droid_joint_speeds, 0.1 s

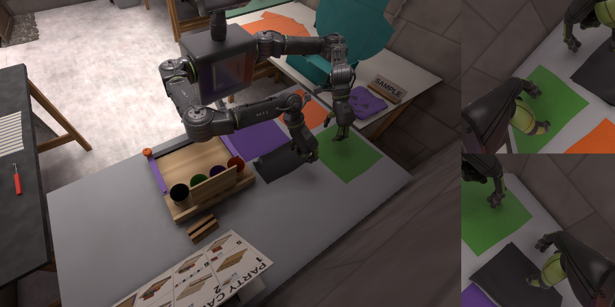R joints 97 11 -90 90 63 -76 67, 530 61 68, 0 -1 -100, 97 25 -1, 58, tips 15 11 125, 24 84 126, 6 83 125, -10 40 65, -22 39 59. L joints 89 61 -80 109 71 -69 38, 516 245 68, -1 0 -100, -97 23 1, 60, tips 15 -9 124, 24 -84 126, 6 -84 125, -10 -40 66, -21 -39 60. Torso joints 239. Base. Camera 758 -413 725, -47 31 -83, 53 85 1

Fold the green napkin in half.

[-0.05, -0.60, -0.02, -0.84, 0.01, 0.14, -0.20, 0.38, 0.000, 0.000, 0.000, 0.000, 0.000, 0.000, 0.000, 0.000, 0.000, 0.000, 0.000, 0.000, 0.000, 0.000, 0.000, 0.00, 0.12, -0.07, -0.55, 0.27, 0.26, -0.67, 0.37, 0.000, 0.000, 0.000, 0.000, 0.000, 0.000, 0.000, 0.000, 0.000, 0.000, 0.000, 0.000, 0.000, 0.000, 0.000, -0.001, 0.000, 0.000, 0.00]
